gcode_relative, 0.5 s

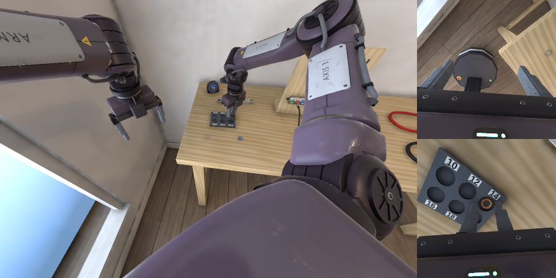R 510 -495 32, 0 0 -100, 0 -100 0, 27. L 504 -91 204, 0 0 -100, 0 -100 0, 110. Camera 117 -50 566, 49 -37 -79, -61 -80 0

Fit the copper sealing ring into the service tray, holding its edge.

T1 G91 G1 X0.5 Y-0.6 Z73.8
